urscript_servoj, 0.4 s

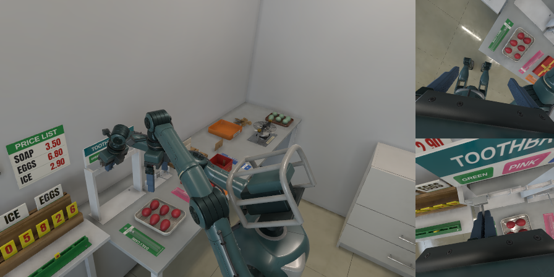R joints 110 4 -84 20 76 -91 -146, 695 -199 303, 39 -15 -91, -34 -94 0, 3. L joints 151 -14 -135 39 -12 110 -138, 415 -43 437, 0 0 -100, 0 -100 0, 110. Torso joints 296. Base. Camera 123 682 1040, 16 -85 -50, -97 -23 8
servoj([1.9264, 0.0708, -1.4722, 0.3510, 1.3187, -1.5931, -2.5439]) # right
rq_move(247) # right
servoj([2.6344, -0.2519, -2.3556, 0.6843, -0.2024, 1.9174, -2.4104]) # left
rq_move(0) # left
set_torso([0.296])
set_base([0.000, 0.000, 0.0000])

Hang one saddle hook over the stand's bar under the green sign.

servoj([1.8949, 0.0273, -1.4455, 0.2510, 1.2812, -1.5491, -2.5956]) # right
rq_move(255) # right
servoj([2.6357, -0.2506, -2.3554, 0.6916, -0.2022, 1.9123, -2.4095]) # left
set_torso([0.297])
